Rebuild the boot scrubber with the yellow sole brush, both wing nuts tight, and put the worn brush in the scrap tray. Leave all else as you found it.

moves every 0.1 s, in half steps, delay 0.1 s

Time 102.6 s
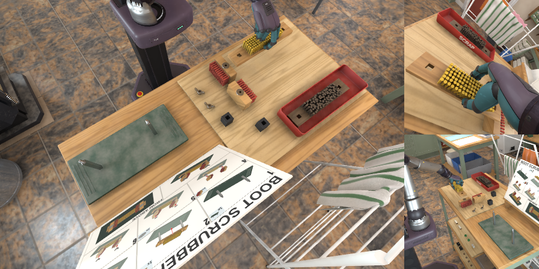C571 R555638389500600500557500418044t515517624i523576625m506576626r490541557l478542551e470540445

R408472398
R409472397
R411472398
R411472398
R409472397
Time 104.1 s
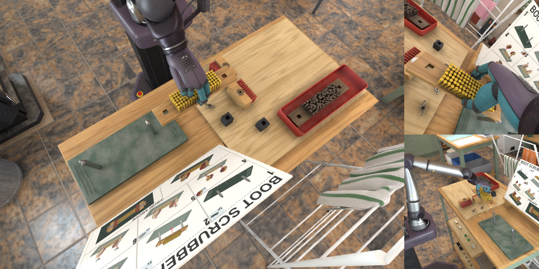C571 R494622326500600500557500418044t515517624i523576625m506576626r490542556l478542551e458538427

R378492434
R378492434
R378494434500502500500
R378494434
R378494434
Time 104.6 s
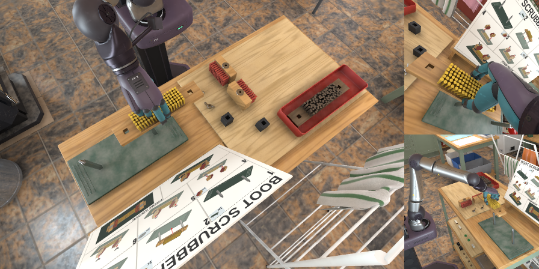C571 R468620311500600500557500418044t515517624i523576625m506576626r490542556l478542551e461541414

R380494435
R389494440e483534415
R403496447
R431508463
R459518479
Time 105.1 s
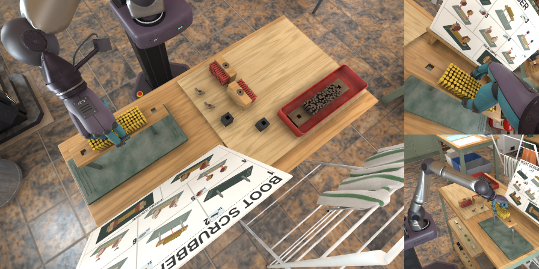C571 R443619296500600500556500417044t515517624i523576625m506576626r490542556l478542551e458547396

R483516494t502533491i499483496r499501499
hold
hold
hold
hold
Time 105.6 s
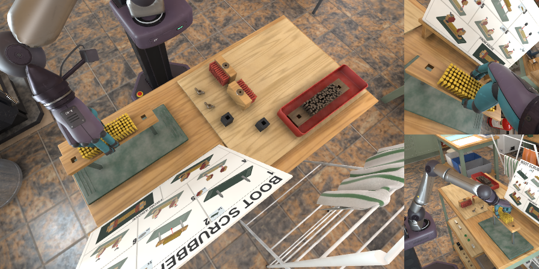C571 R438622293500600500556500417044t515517624i524576625m506576626r489543556l478542551e457550391

hold
R501498503
R501498506
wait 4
R499502502
R499506502
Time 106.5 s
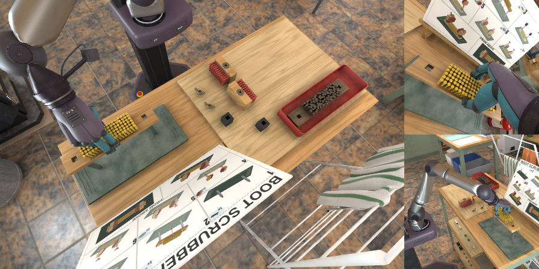C571 R438622294500600500556500417044t515517624i524576625m507576626r489543556l478542551e457549392

R499510502
R499512502
R501512503
R501512503
R501510503
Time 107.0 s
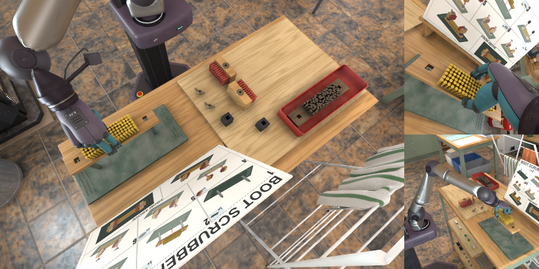C571 R438625293500600500556500417044t515517624i524576625m507576626r489543556l478542551e457550391

R499510502
R499510502
R499512502
R501512503
R501512503
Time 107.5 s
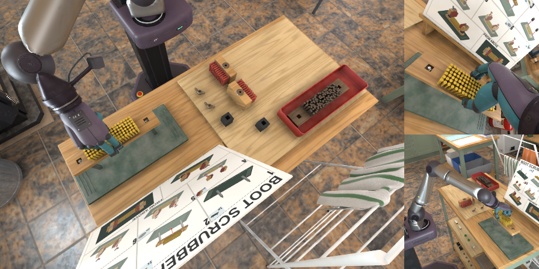C571 R438628293500600500556500417044t515517624i524576625m507576626r489543556l478542551e457550390

R499508502
R499504502
hold
Rt504533491
hold
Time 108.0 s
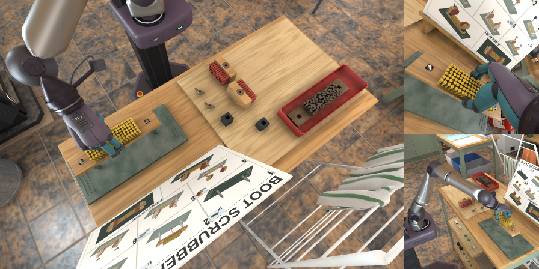C571 R438630293500600500556500417044t515517624i524576625m507576626r489543556l478542551e456551390

hold
R499516502
R499536502
R499558502
R501568503
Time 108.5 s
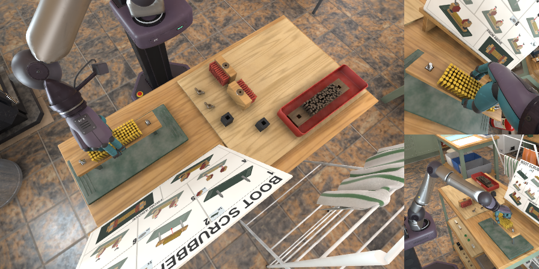C571 R438635293500600500556500417044t516517624i524576625m507576626r489543556l478542551e456552388

R501576503e501520472
R501578503e501522469
R501566503e501520472
R499550502
R498530503
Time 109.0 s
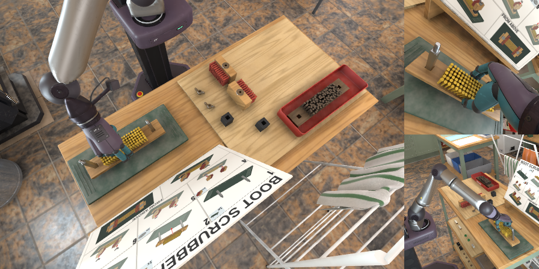C571 R438650293500600500556500417044t516517624i524575625m507576626r489543556l478542551e456555383

R498516503t502526494i499487498m499486496
R501506503t501509499i500496500m500495499
Rt500499500i500501500m500501500
Rt500497500i500503500m500503500
Rt500496500i500505500m500505500
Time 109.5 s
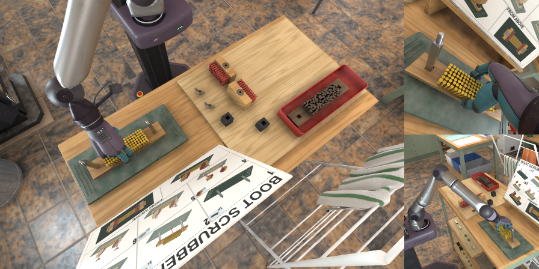C571 R438653293500600500556500417048t515515625i524577626m507577626r489543556l478542551e456557381

Rt500491500i500509500m500509500r500498504l501498504
Rt500494500i500506500m500506500r500499504l500499503
Rt500498500i500502500m500503500r500498507l501498506
R499496502l500499503
R499478502r500500504l500500503
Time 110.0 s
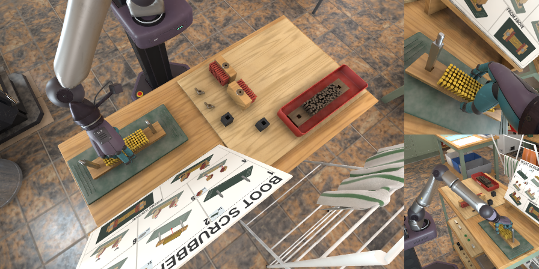C571 R438653293500600500556500417062t515508625i524585626m507585626r490541562l478540556e456557381

R499454502r500500502l500500502
R501430503t500501500r500500502l501499502
R501418503t500504500i500496500m500495500r500499502l501499502
R507416504
R519416507t500504500i500496500m500495500
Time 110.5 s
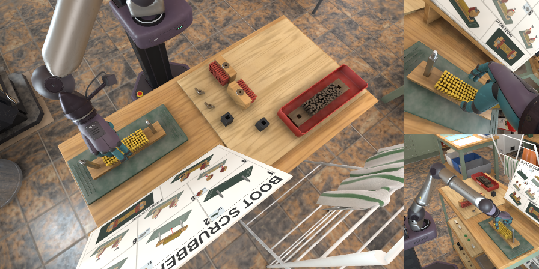C571 R438642293500600500556500417057t515511625i524582626m507583626r490540566l479539559e456554385

R547424519m500498500
R577434528t500512498i499494499m500494498r500501498l500501498e533470559
R602448537t500504499i499497499m500497499r500501500l500501500e539470568
R616460541t500499500i500501500m500501500r500500501l500500501
R622474543
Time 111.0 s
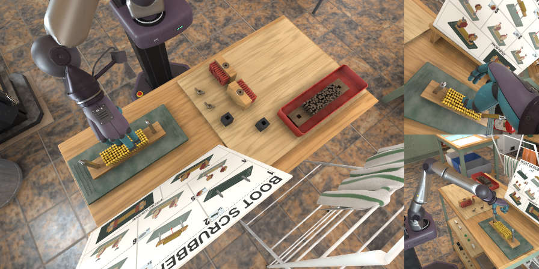C571 R452627298499600500556500417042t515519624i523576625m507576625r490541565l478539559e461548396

R624490544
R624508544
R624522544
R622532543
R621540542
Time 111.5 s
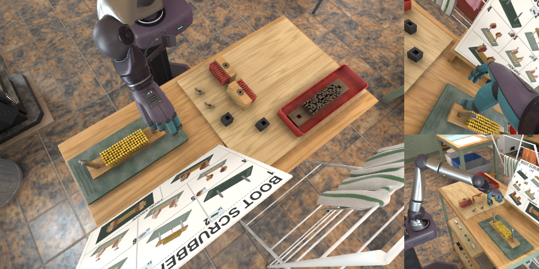C571 R480627308499600500556500417049t515515624i524579625m507579625r490540566l478539560e466543410

R621544542e536504521
R619546541e541508517
R620546539e547512511
R618544535e550514508
R613540527499500497500e553518503
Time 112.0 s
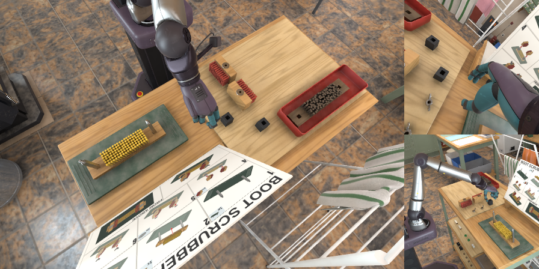C571 R506637317499600500556500417049t515515624i524579625m507579625r490540566l478539560e474544414

R600540522
R571540512
R541538507
R515526503
hold
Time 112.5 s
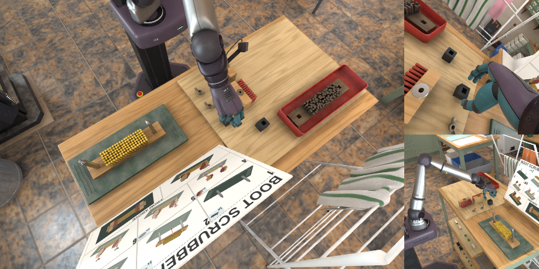C571 R523646320500600500556500417049t515515624i524579625m507579625r490540566l478539560e483548414

hold
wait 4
R496498500
hold
hold
hold
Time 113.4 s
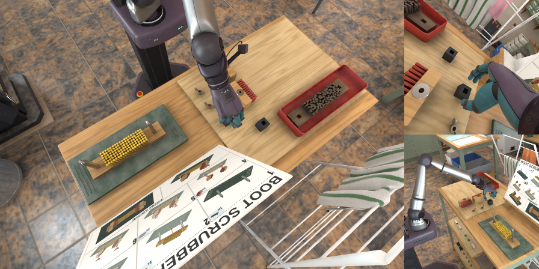C571 R523647320500600500556500417049t515515624i524579625m507579625r490540566l478539560e484548413

R498516499
R498530499500502500500
R498542499
R497538501t500505500i500495500m500495500
R497528501
R497514501500500500500t500505500i500495500m500495500
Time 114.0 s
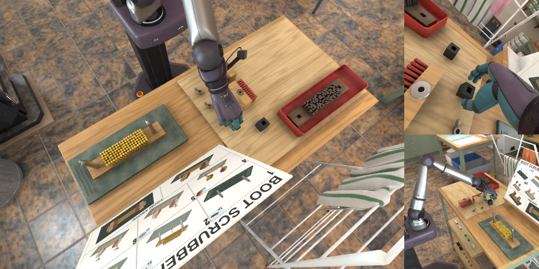C571 R524653320500600500556500417047t515516624i524578625m507578625r490540566l478539560e484550410

R499504502t500504500i500495500m500495500
Rt500504500i500495500m500495500
Rt500504500i500495500m500495500
R497498501t499504500i500495500m500495500
Rt499504500i500495500m500495500
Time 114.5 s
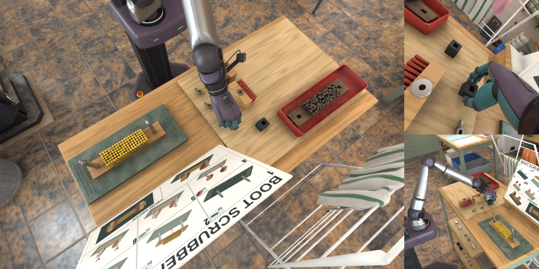C571 R523655320500600500556500417032t516523624i524569625m507569625r490540566l478539560e485550409

Rt499500500i500499500m500499500
Rt501509498i499497499m500497498r500500499l501500499
Rt502517496i499493498m499493497r500500497l501500497
Rt502523493i499490497m499490496
Rt502521494r500500497l501500497
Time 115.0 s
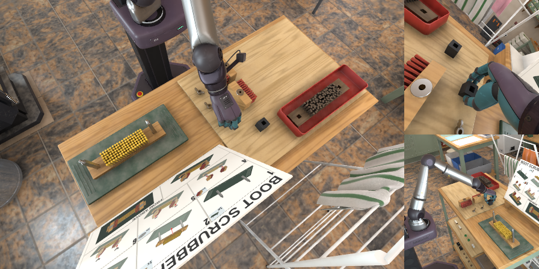C571 R523655320500600500556500417028t515524624i524567625m507567625r490540565l479539559e484550409

Rt502521494i498488497m500489496r500500497l501501497
R497496501
R496478500r500500497l500500498
R489458498r500501497l500500498
R472442492
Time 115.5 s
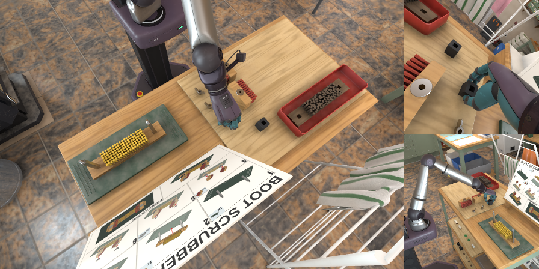C571 R523655320500600500556500417027t515525624i523567626m507567625r490540561l479540555e484550409

R447440483r500501497l500501498
R420442470e466484502
R400446464e461486494
R390448460r500501499l500501499
R386448460
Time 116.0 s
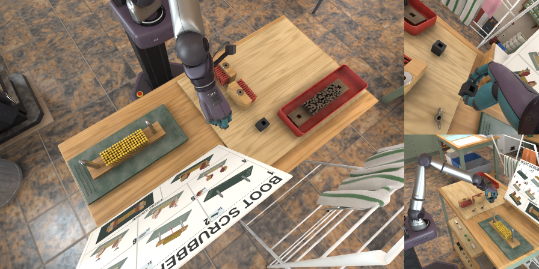C571 R512642315500600500556500417027t515525624i523567626m507567625r490541557l479540552e478546411

R385448457501498498500
R386448460r500501499
R386450460
R386452460
R384458459e477508466
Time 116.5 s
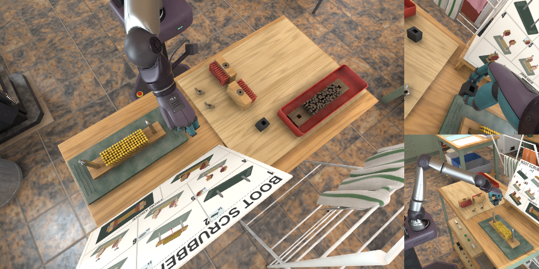C571 R487631306501600500556500417027t515525624i523567626m507567625r490542556l478541551e469545407

R382464458e478512457
R379472458e475516450
R378478457e470520443
R376482456e465526440
R379486455501500498500e461530435
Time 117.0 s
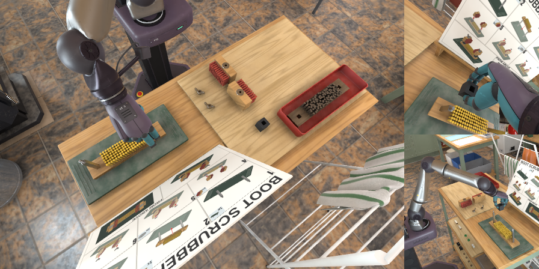C571 R462624296501600500556500417027t515525624i523567626m507567625r490542556l478541551e463547398

R378486457e455534433
R379486458e451536433
R378486457e442542434
R379488458e437546436
R391490463e438548441
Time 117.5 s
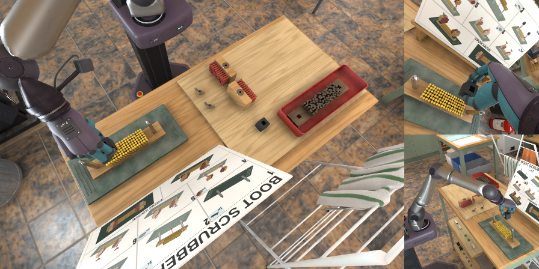C571 R436621286502600501557500418027t515525624i523567626m507567625r490542556l478541551e454554384

R408494469498498499500e443544452
R439504480
R464516489
R486516496
hold
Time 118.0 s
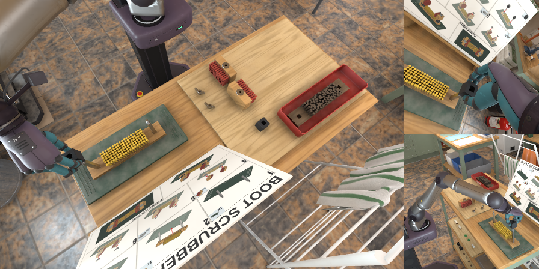C571 R417621279502600501557500418027t515525624i523567626m507567625r490542556l478541551e443563374

hold
hold
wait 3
R501496506
hold
hold
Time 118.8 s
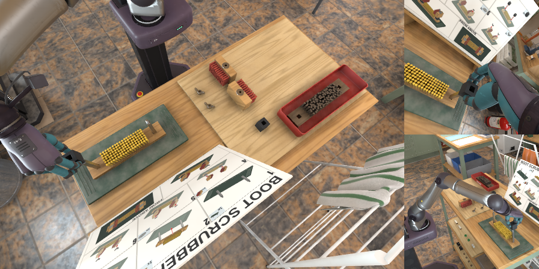C571 R417622278502600501557499418027t515525624i523567626m507567625r490542556l478541551e442563374

R502498504
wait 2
R501500503
R501506503501502498500
R501510503
R501512503
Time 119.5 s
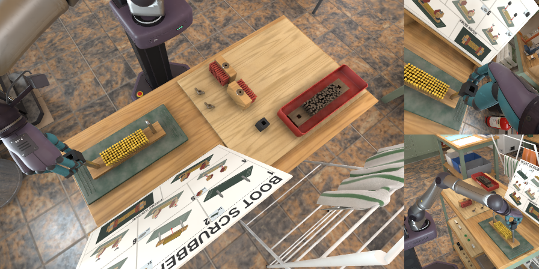C571 R417623279502600501557500418027t515525624i523567626m507567625r490542556l478541551e443563374

R501512503503500499500
R501512503
R501512503
R499512502
R501512503
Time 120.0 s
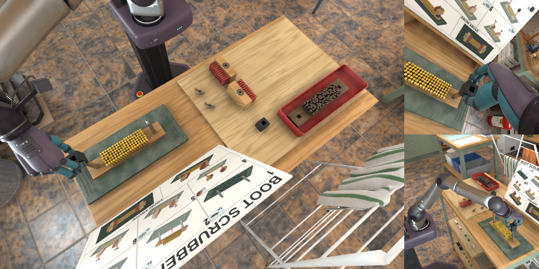C571 R417626279503600503557501418027t515525624i523567626m507567625r490542556l478541551e442564373

R501512503
R501512503
R501512503
R501512503
hold
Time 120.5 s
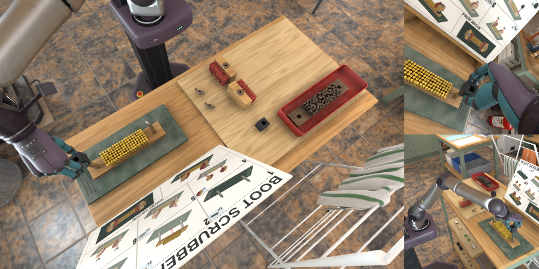C571 R417629279503600503557501418027t515525624i523567626m507567625r490542556l478541551e442565373

hold
hold
R501522503i499489497m499490497
R501546503
R501572503
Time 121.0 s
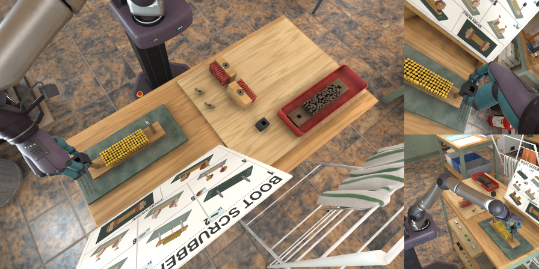C571 R417632279503600503557501418027t515525624i523567626m506567625r490542556l478541551e442565372

R501580503
R501576503
R501562503
R501540503e503514488
R501520503t501516496i499491498m500493498
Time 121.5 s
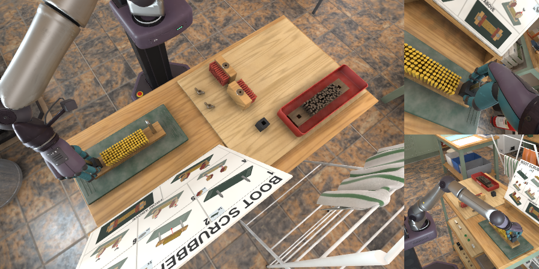C571 R417648279503600503557501418027t515525624i524567626m506567625r490542556l478541551e442568369

R501506503t500506499i500497499m500497499
Rt500499500i500501500m500501500
R501500503t500497500i500503500m500503500
Rt500495500i500505500m500505500
Rt500493500i500509500m500508500r500500503l500499501
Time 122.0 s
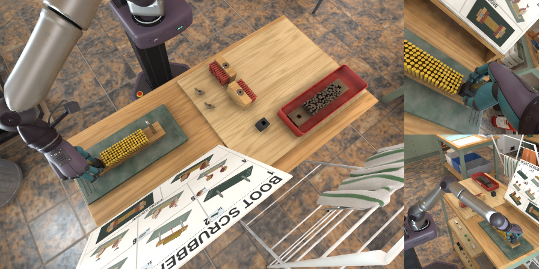C571 R417650279503600503557501418032t515522624i524569626m506569626r490542556l478541551e442569368

Rt500496500i500506500m500506500r500499504l501498505
Rr500498507l500499504
R501494503r500500504l500499503
R501474503r500500503l500500502
R501450503r500500502
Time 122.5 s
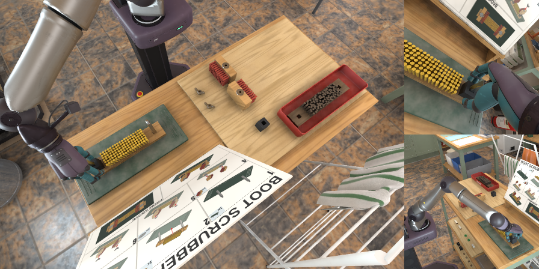C571 R417650279503600503557501418044t515518624i524576626m506576626r490541562l478540556e442569368

R499428502l501500502
R501416503r500500502
R501410503r500500502l500500502
R502410504t500497500i500503500m500503500r500499501
R512418508r500499501
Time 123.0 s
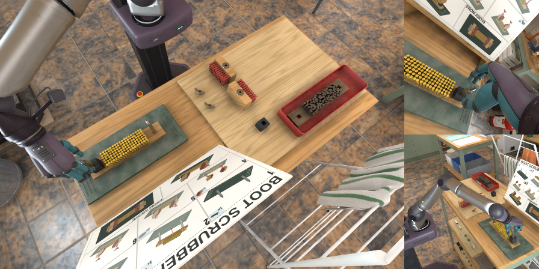C571 R417632279503600502557500418045t515517624i524577626m506577626r490541566l478539559e442565372

R529432514e524476522
R561456527
R592480538
R615494547499500502500
R624500551
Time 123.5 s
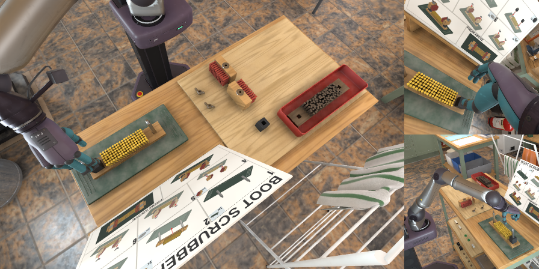C571 R428623283503600502557500418049t515515624i524579626m506579626r490540566l478539559e448559378

R627502553
R629504554e556460572
R629504554e552466571
R629504554e546470570
R627506553499500502500
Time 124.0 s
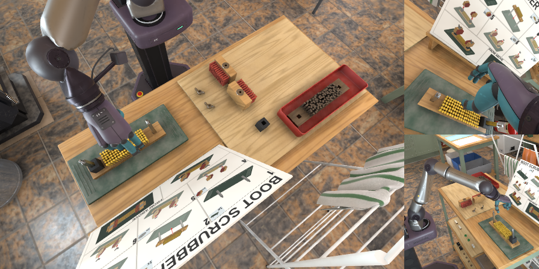C571 R456624295502600502557500418049t515515624i524579626m506579626r490540566l478539559e461549394

R627510553
R627516553
R626522552
R627526551
R625530549
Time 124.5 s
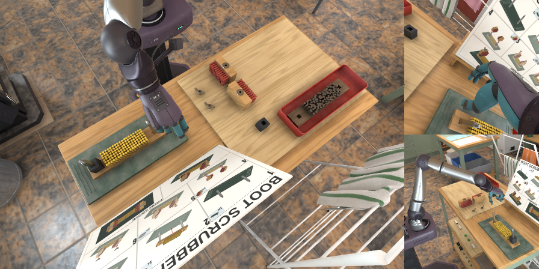C571 R484628306501600501556500417049t515515624i524579626m506579626r490540566l478539559e467544408

R625530549e537502531
R623532548499498502500e544506528
R628532542e552512519
R629530528e560520510
R632530513
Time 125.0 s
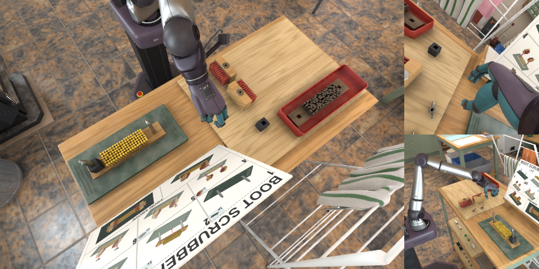C571 R512635316500600501557501418049t515515624i524579626m506579626r490540566l478539559e475544414

R633528500
R633526493498500499500
R632524490
R622524491
R608524491
